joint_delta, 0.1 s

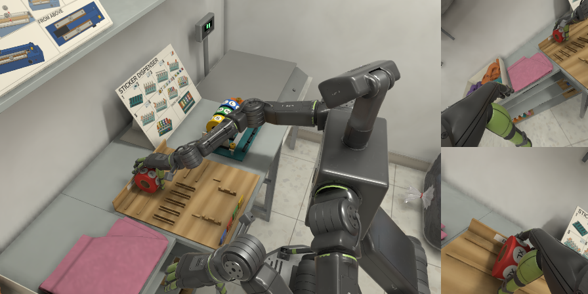R joints 77 5 -90 69 22 -66 89, 662 43 834, 34 8 -94, 93 -13 33, 96, tips 15 -12 123, 24 106 124, 6 107 125, -10 40 66, -21 39 60. L joints 138 107 -98 125 -91 95 -161, 311 440 1019, -1 0 -100, -100 0 1, 96, tips 15 12 123, 21 -106 124, 4 -106 125, -13 -107 122, -28 -104 102. Torso joints 327. Base. Camera 147 783 1792, 23 -70 -68, -95 -31 0

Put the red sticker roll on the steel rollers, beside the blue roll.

R500500500500500500500500t500505501i500495501m500494500r500500500 B500500500
